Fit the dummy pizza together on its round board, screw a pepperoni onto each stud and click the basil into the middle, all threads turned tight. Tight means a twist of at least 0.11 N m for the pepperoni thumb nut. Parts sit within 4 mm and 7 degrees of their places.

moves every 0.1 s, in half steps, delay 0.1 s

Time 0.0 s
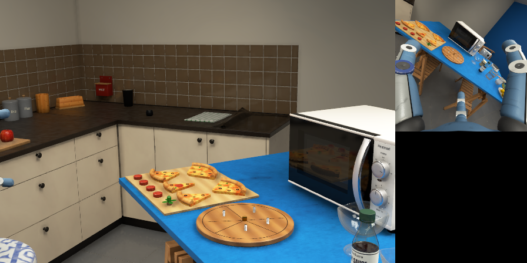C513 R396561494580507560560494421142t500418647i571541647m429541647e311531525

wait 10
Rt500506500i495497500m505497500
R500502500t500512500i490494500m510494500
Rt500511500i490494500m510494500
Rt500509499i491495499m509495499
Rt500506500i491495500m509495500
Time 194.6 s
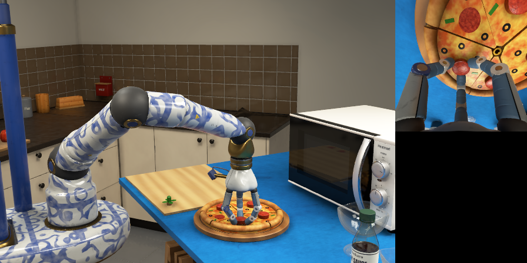C513 R529633563500600502592499540026t500478647i518511646m483510646e462546523

R499496501500614500500
R499496501499614499500
R501496501499614499500
R501496501500612500500
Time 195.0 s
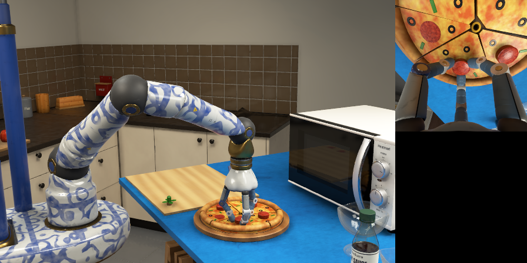C513 R529633563500600502586500449026t500478647i518511646m483510646e461538531

R500496500500612500500
R500496500499614499500e498484520
R500496500499614499500m513490493e497494506
R500498500500614500500e499500499
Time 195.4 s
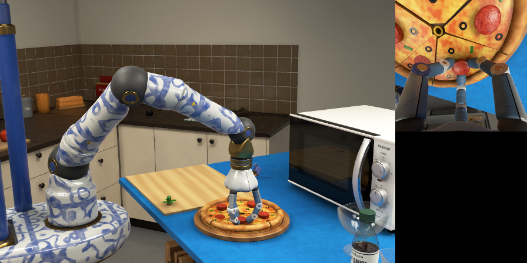C513 R529633563500600502520502402026t500478647i518511646m483510646e461536535

R500498500500612500500e499496504
R500496500500612500500
R500496500499606499500
R500496500499568499500
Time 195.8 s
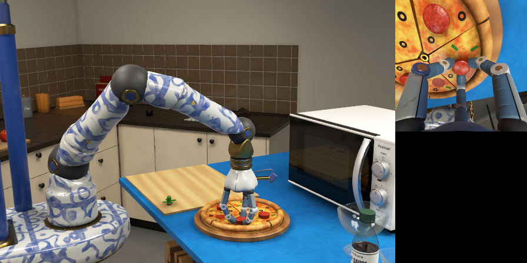C513 R529633563500600503451502413026t500478647i518511646m483510646e461535536

R499496499500526500500
hold
hold
Rt500509496i491494496m510492494
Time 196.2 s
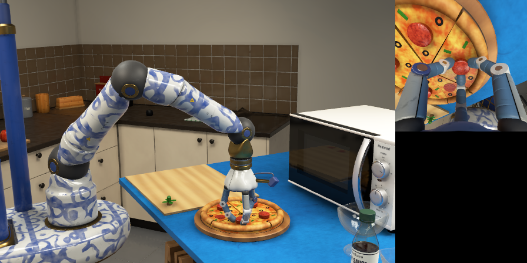C513 R529633563501600502427502432026t500478647i518511646m483510646e460533539

R500494500t500503499i497498499m503497499
Rt500499500i501500500m499500500
R500496500500492500500t500499500i501501500m499501500
R500498500500454500500t500498499i501501499m499501499
R500500500500412500500i502501499m499501499
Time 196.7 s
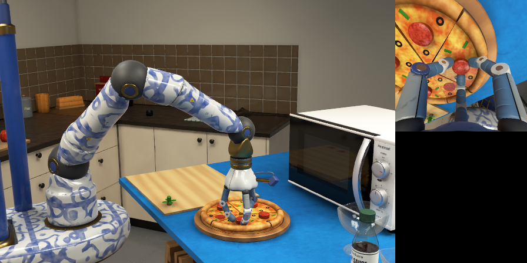C513 R529633563501600502428502430030t500476647i520512647m481511647e460533539

R500500500500392500500t500496500i503501500m497502500
R501502501500388500500i503501500
R501502501500386500500t500498500m497501500
R500500500500386500500m498501500
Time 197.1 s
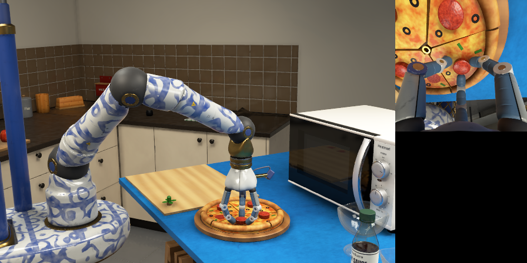C513 R530633563501600502502502400036t500473647i523513646m478512646e461539531

R500500500500386500500
R500500500500388500500
R500500500500388500500
R500500500501386501500
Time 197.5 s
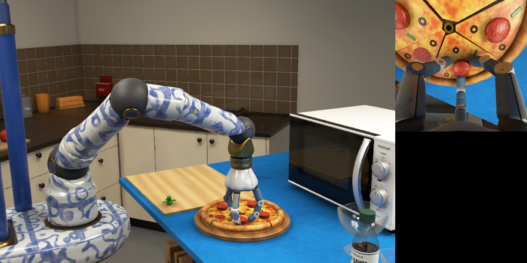C513 R530632563501600502568501427038t500472647i523513646m477513646e462543526

R500502500500386503500
R501502501500388500500
R500500503500388500500
R499498501500386500500
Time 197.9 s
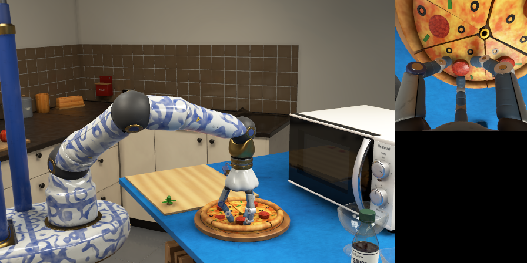C513 R530632563501600502599499512038t500472647i523513646m477513646e463551519

R500500500500386500500
R500500500500386500500
R500500500500388500500e508536483
R499500501501388501500t500501500
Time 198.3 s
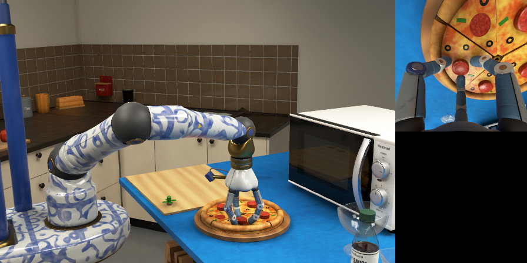C513 R530632563501600502566498575038t500472647i523513646m477513646e463556516

R500500500501386501500
R500500500500386500500
R499500501500388500500e503512497
R499500501500388500500e503504500
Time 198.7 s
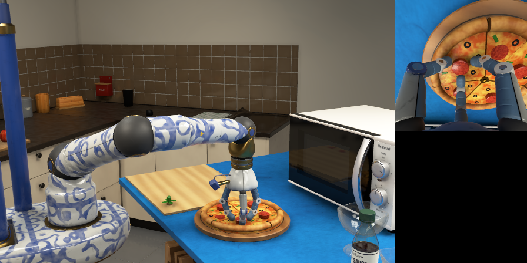C513 R530632563501600502478498598038t500473646i523513646m477513646e465563513

R500498500500386500500
R500498500500394500500e500494503
R500500500500432500500
hold
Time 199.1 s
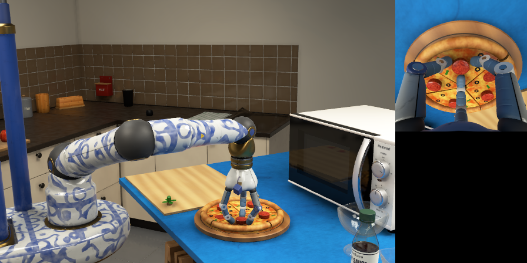C513 R530632563500600502416499555038t500473646i523513646m477513646e465563513

R500500500500496500500
hold
Rt500502500i499499500m502499500
Rt500505500i497498500m504498500
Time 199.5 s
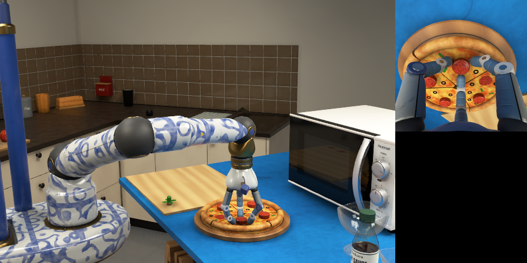C513 R530632563500600502414499551037t500474646i523513646m477513646e465563513

R501500499m504498500
Rt500505500i497498500m504498500
Rt500499500i497498500m504498500
Ri499500500m504498500
R499500499500508500500t500504499i497499499m503498499
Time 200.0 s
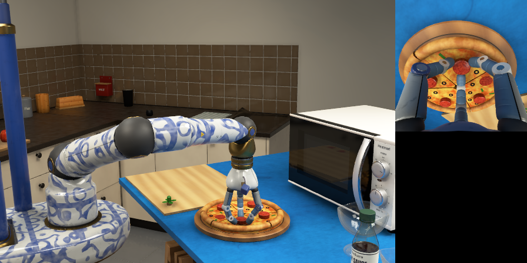C513 R530632563500600502414499551029t500478647i520512646m481511647e465563513

R499500499500546500500t500509497i492496496m508495495
R500500500500588500500t500510497i491495496m510494495
R500498500499608499500i491495496m511494495
R500498500499614499500t500509496i490495495m511493494
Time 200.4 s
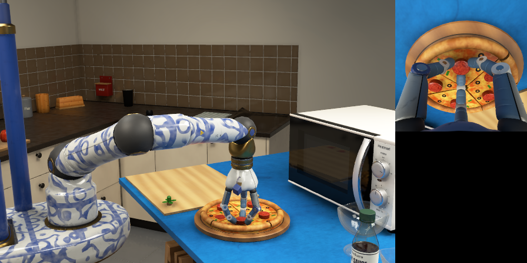C513 R530632563500600502443499582027t500479647i519511646m482510646e464558515

R499498501500614500500t500510496i488494495m513492494
R497498500500614500500t500511495m513492493
R499498501500614500500
R499498501500614500500
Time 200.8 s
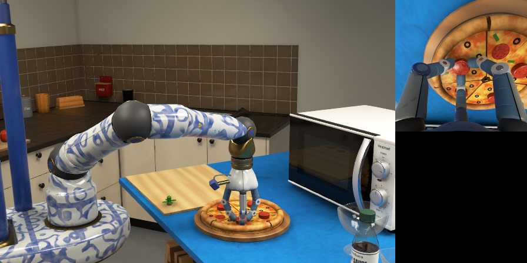C513 R530632563501600502522498597026t500479646i519511646m482510646e463552519

R499498501500612500500
R499498501500612500500
R500498500500614500500
R500498500499614499500
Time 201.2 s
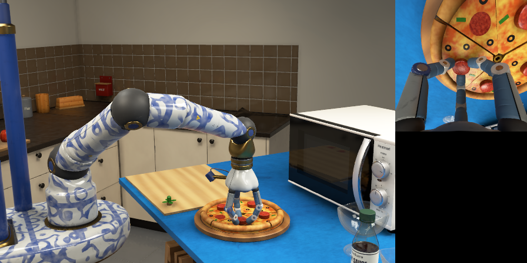C513 R530633563500600502587499549026t500479646i519511646m482510646e462545524

R499496501499614499500
R500496503500614500500i488495494m514493493
R501498501500612500500
R500496500500612500500
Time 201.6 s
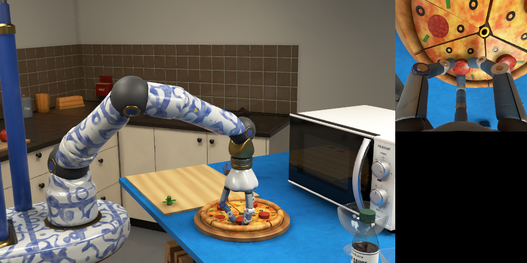C513 R530633563500600502595501468026t500479646i519511646m482510646e462539530

R500496500499614499500
R501496501499614499500
R500496500499614499500e497492511
R500496500500612500500
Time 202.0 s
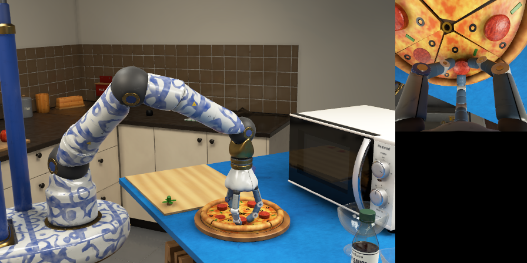C513 R530633563500600502540501408026t500480646i519511645m482511646e461536535

R500498500500612500500e499498501
R500498500499614499500i487496495
R499496499500614500500
R499496499500606500500
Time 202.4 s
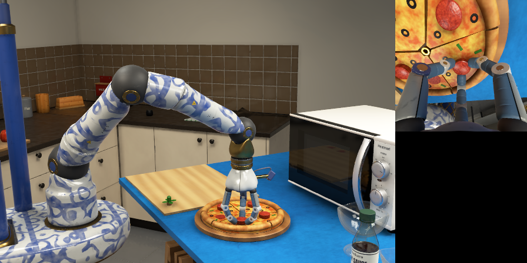C513 R530633563501600502459502409026t500480646i519511646m482511646e461534538

R499496499500568500500
hold
hold
hold
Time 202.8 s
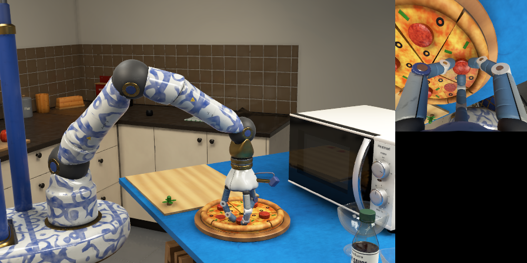C513 R530633563500600502427502432026t500480646i519511646m482511646e461533540

Rt500505498i493498498m507496497
R499494499t500501500i500499500m501500500
Rt500499500i501500500m499500500
R500496500500494500500t500499500i501501500m499501500
R500498500500454500500t500499499i502502499m499501499
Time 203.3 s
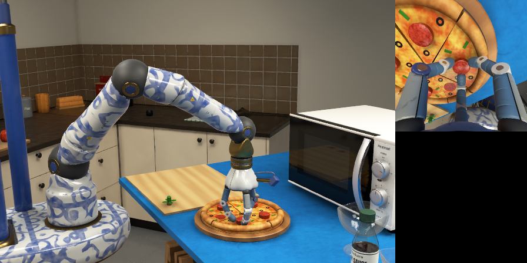C513 R530633563500600502427502432029t500478647i520511646m481511647e461532540

R500500500500412500500t500498499m498501499
R500502497500392500500i502501500m498501500
R500502500500388500500t500498500i501500500m498501500
R500500500500386500500t500498501i501500501m498501501
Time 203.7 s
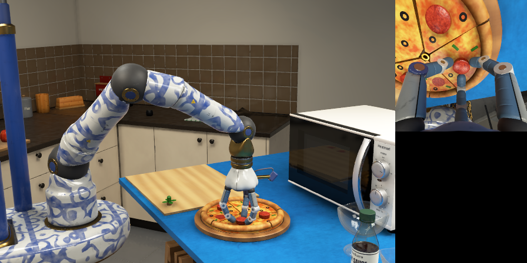C513 R530633563501600502481502402034t500475646i522513646m479513646e461536534

R501500501500386500500
R500500500501386501500
R500502500501388501500t500499500m499500500
R500500500500388500500
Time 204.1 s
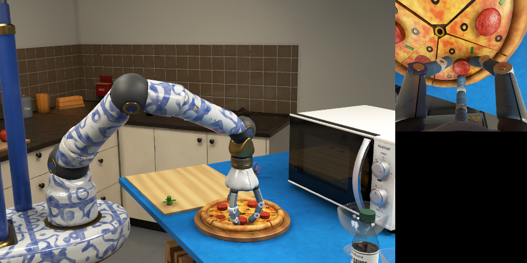C513 R530632563501600502552501415037t500474647i523513646m477513647e462541528

R500500500500386500500
R500500500500386500500
R500500500500386500500
R499500501500386500500
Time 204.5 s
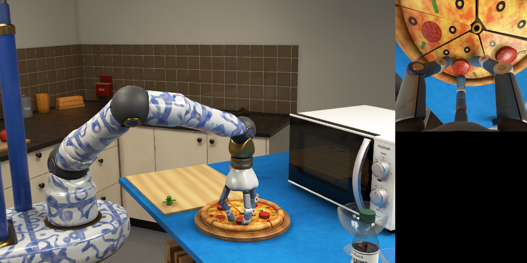C513 R530632563501600502600499491038t500473647i523513646m477513647e462549521

R500502500501388501500
R500502500500388503500
R500500500500386500500
R500498503500386500500
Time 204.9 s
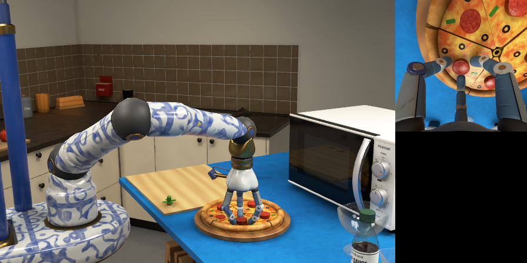C513 R530632563500600502573498568038t500473647i523513646m477513647e463555517

R500500500500388500500e507534484
R500500500500388500500
R500500500500386500500
R499500501500386500500
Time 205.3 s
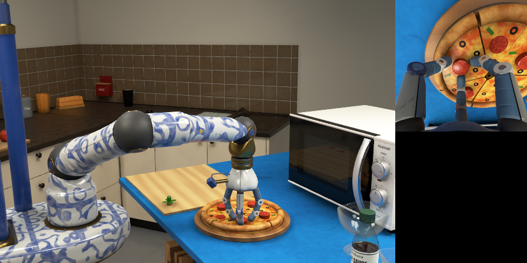C513 R530632563501600502499498600038t500473647i523513646m477513647e464562514

R500500500500386500500e503510497
R500498500500386500500
R500498500500394500500e500500500
R500500500500434500500
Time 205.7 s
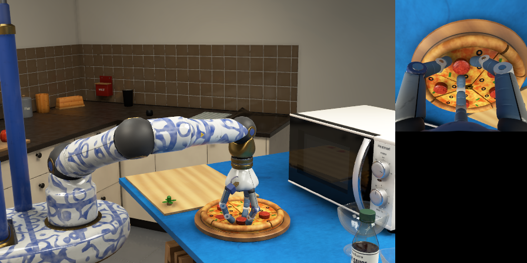C513 R530632563501600502426499567038t500473647i523513646m477513647e465564513

R500500500500476500500
hold
hold
R500500500500500500500t500503500i498499500m503498500
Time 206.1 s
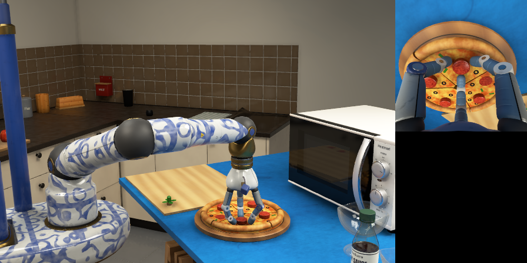C513 R530632563501600502414500551038t500473647i523513646m477513647e465563513

R499500501t500505500i496498500m505497500
Rt500505500i496498500
Rt500505500i496498500m505497500
Rt500501500i496498500m505497500
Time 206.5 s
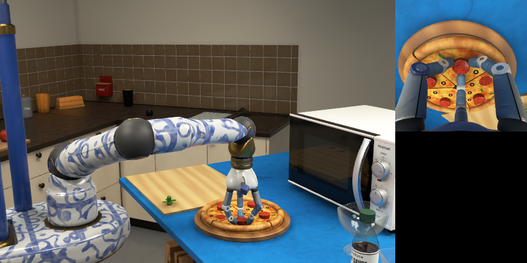C513 R530632563501600502414500551030t500477647i520511647m481511647e465563513

R500500500500508500500t500504498i497498498m504498498
R500500500500544500500t500508497i492495496m509495495
R500500500500582500500t500512495i487493493m513492492
R500500500500602500500i486493493m514491492
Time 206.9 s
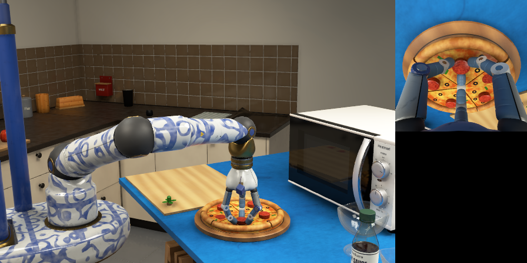C513 R530632563501600502427499568027t500478647i519510646m482511647e465562513

R500500500500606500500m513492493
R499498499500606500500
R499498499500606500500
R497498500500606500500
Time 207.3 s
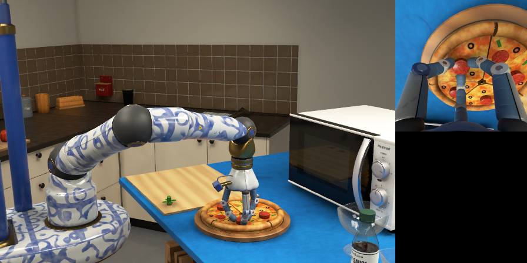C513 R530632563501600502495498600026t500479647i519510646m482510646e464556516

R499498501500606500500
R499498501500606500500
R499498501500606500500
R497498500500606500500
